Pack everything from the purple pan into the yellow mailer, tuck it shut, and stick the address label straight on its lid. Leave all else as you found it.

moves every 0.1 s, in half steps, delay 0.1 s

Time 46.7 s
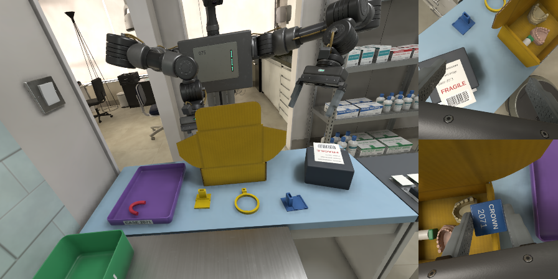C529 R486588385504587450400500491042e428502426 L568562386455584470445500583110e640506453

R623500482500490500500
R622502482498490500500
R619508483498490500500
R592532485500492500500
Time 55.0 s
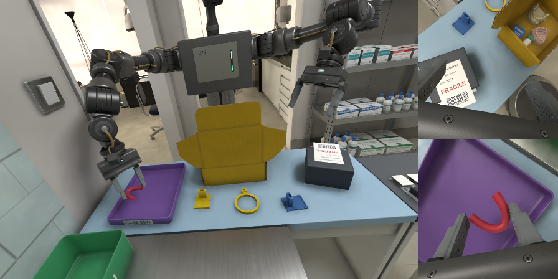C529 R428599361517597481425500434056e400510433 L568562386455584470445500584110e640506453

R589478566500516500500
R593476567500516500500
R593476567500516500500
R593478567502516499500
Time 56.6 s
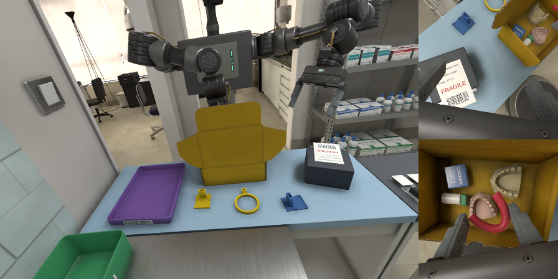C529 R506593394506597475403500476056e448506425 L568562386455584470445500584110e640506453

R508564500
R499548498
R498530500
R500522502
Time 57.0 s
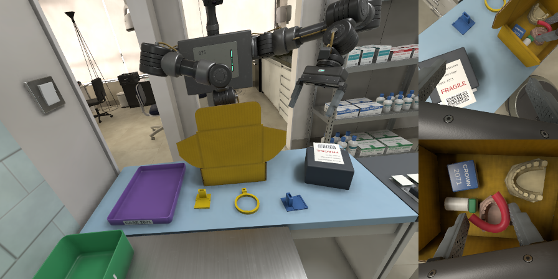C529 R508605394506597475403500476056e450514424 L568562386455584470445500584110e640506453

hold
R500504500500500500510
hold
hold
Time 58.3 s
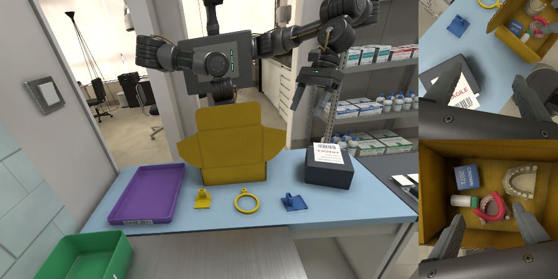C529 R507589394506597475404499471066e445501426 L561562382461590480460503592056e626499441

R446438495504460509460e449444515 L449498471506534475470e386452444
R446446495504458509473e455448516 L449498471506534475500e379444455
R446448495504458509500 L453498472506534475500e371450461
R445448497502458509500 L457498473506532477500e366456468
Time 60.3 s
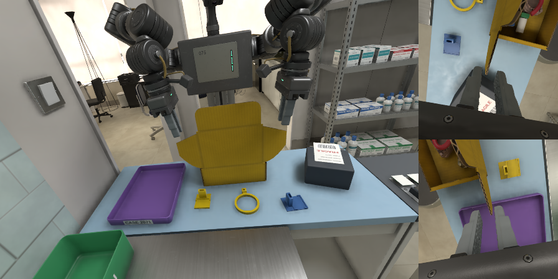C529 R467561374514599499495500400019e430483432 L544561371486599500502500600019e582485428

hold
R502516499502498500500 L498514500
R505532497 L494530499502500500500
R507544497502498500500 L492544498
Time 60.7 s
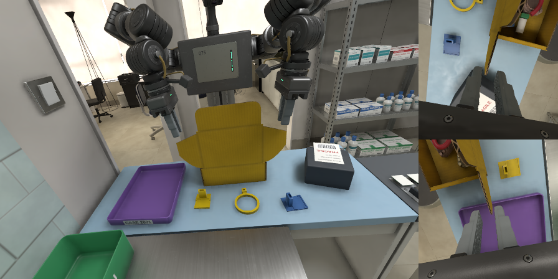C529 R467563374514599500495501400019e431485431 L544563371486599500502500600019e581487427

R505544497500498500497 L492546498502500500497
R504540499 L494540501
R504530501500500500497 L495530503
R503516503 L498516501498500500497
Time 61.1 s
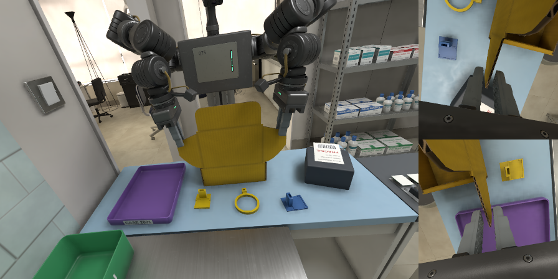C529 R468571373514599500497501400013e431490430 L542571371486599502502498600016e581491425

R501506502500500500497
L500500500500500500497
R500500500500500500497
L500500500500500500497
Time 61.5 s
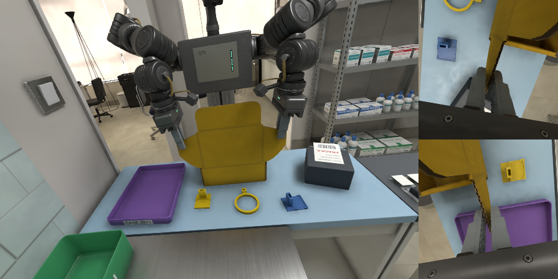C529 R469573373514599501496501400004e431490429 L542572371486599501502499600009e581492425

R500500500500500500497
L500500502500500500497
hold
R500500500500500500508 L500500500
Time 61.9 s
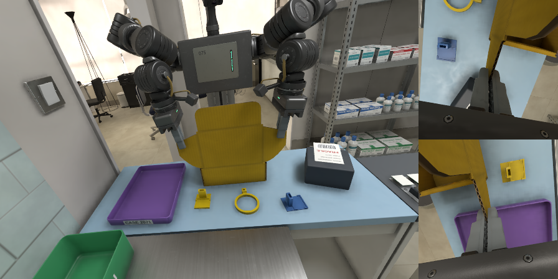C529 R468573373514599501496501400002e431490429 L542572371486599501502499600002e582492425

L500500500500500500508
hold
hold
hold
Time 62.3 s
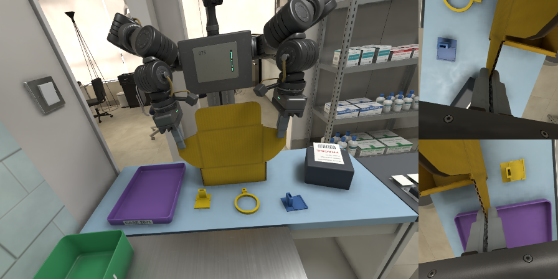C529 R468573373514599501496501400003e431490429 L542572371486599501502499600002e582492425

hold
hold
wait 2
R501500504500510500500 L501500504500492500500
R502500511498520501500 L500500510498482500500
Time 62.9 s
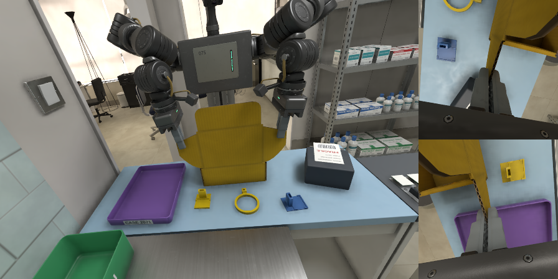C529 R468573373514599501496501400003e430490429 L542572371486599501502499600002e582492425

R502500517496530501500 L498500516498470501500
R504500519496536499500 L497500520498464501500
R506500520498540500500 L497500520498460501500
R506500520498540500500 L495500519498460501500
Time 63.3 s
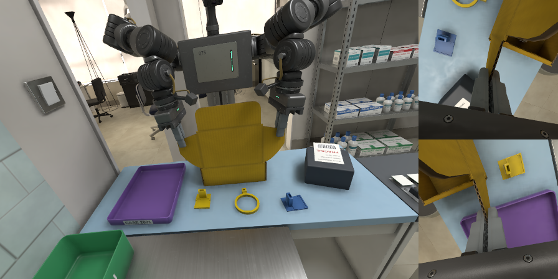C529 R469573376513599495475498403003e424490430 L542573374486599496481501598002e589492426

R508502520497542497500 L493500521498458501500
R509502521497542497500 L493502521498456501500
R510502519497542497500 L491502520497458503500
R512502519497542497500 L489502520497458503500
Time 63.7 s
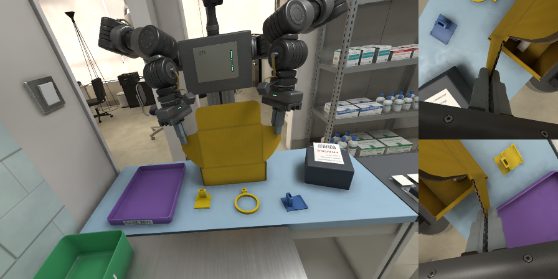C529 R470573380512599489449497414003e419491431 L541573378488599490454503589002e594494427

R512502517497542497500 L489502520497458503500
R512502517497542497500 L488502518497458503500e501492502
R515502516497542497500 L486502515497458503500e493482504
R515502516497542497500 L486502515497458503500
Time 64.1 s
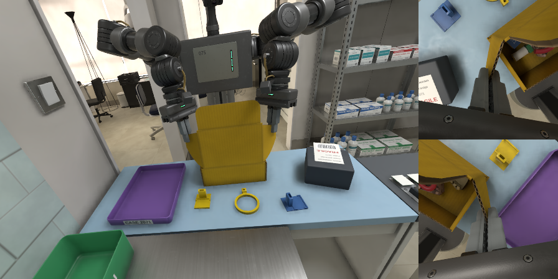C529 R473573384509598483426495432003e418492431 L539573382489598484430504572002e595492427

R515502514497540497500 L484502515497458503500
R516502512499540498500e518488500 L484502515497460503500e486492499
R518502510497542497500e524478502 L485502513497458503500e479482501
R518502510497542497500e525482500 L483502512497458503500e480486499
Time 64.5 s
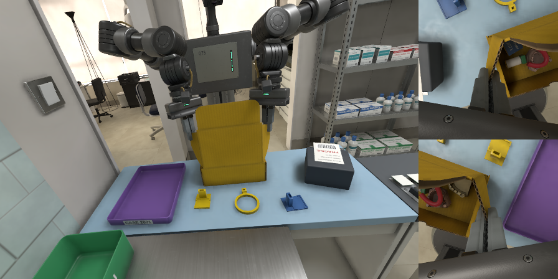C529 R475574386506598479410496456003e421490431 L536573384493598479413504549002e592491427

R518502510497542495500e523496497 L483502510497458503500e481496495
R519502509497542495500e522500495 L482502508497460505500e478498497
R519504507495540495500e529490501 L482504508497460505500e473488500
R519504507493540494500e529486501 L482504508495460505500e473484500
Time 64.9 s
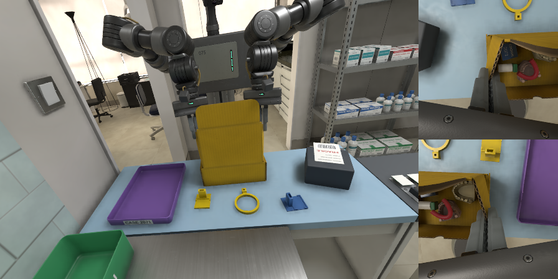C529 R479574388502597475401498484003e426489430 L532574386497597475403502522002e587489427

R517514516487536495500e521494499 L486512517488464505500e482494498
R514526526479528495500 L487526528478472507500e491506496
R507546539470514497500 L495544540470486505500e494520492
R502560546465502500500 L500560545467498502500
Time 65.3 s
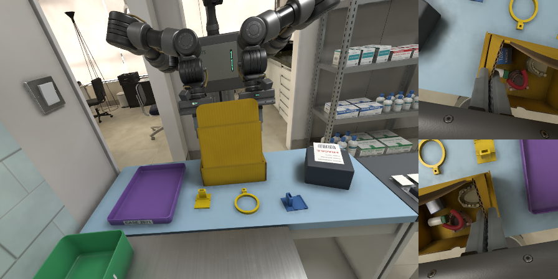C529 R482577392499593464400501506003e429490430 L530577390499593463400499500003e584489426

R499564539470496503500 L503564538471504499500
R498556526477496503500 L502556525475504500500
R499534512487498501500 L501534513
R499516504496500501511
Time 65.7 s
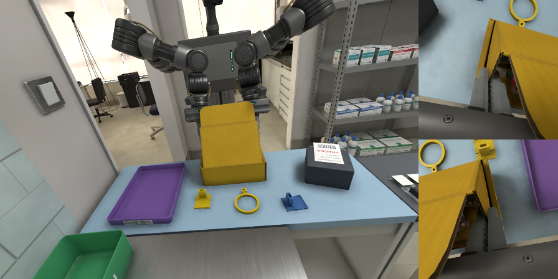C529 R482587399499584446400501504003e434496427 L530587397498584446400499501003e580496423

hold
hold
hold
hold
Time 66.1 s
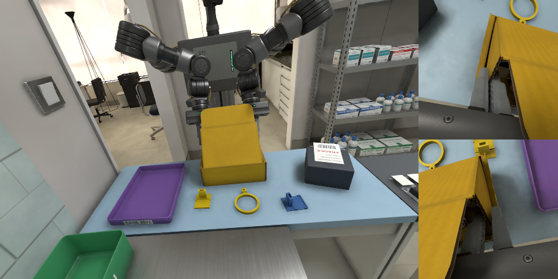C529 R482588399498583445400501505014e435496427 L530588398498584445400498501003e580496423

hold
R500484518e514462511
R498464534500498500500e518438521
R489442538501490502500e489426528 L502502499500500500500
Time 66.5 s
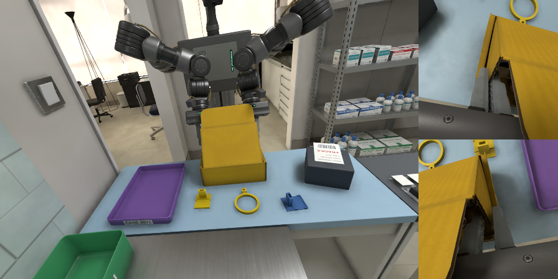C529 R482587401499584445400501504014e437490429 L530588398498584445400498501003e580496423

R479430528501480502500
R470430503504470501500 L500500500
R467438484504462501497
R472452473504460501500
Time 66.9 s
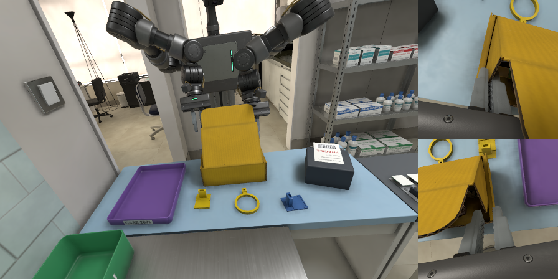C529 R478574405506584447401500489014e421481435 L530588398498584445400499501003e580496423

R482458471502460500500
R494466474502460500497
R502474476502460499500
R507486477503460497497
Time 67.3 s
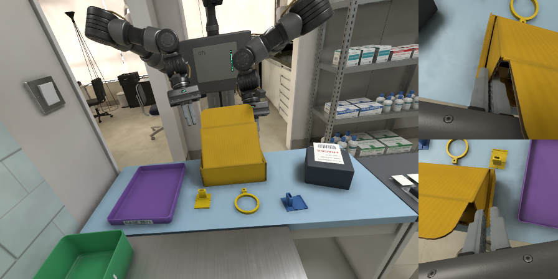C529 R475566400519585452407500463008e404483440 L530588398498584446400499502003e580496423

R514490477503458497500e459520509
R520496478503458497500
R525500479501460496500
R529506482503460497500
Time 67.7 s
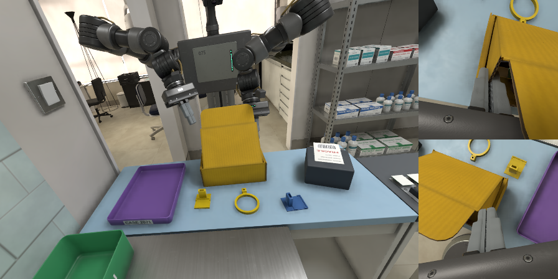C529 R478564395534586461421503438000e398487440 L530588398498584446400499501003e580496423

R533508483503460495500
R537512484503460495500
R539516483501460494500
R541518483501460494500
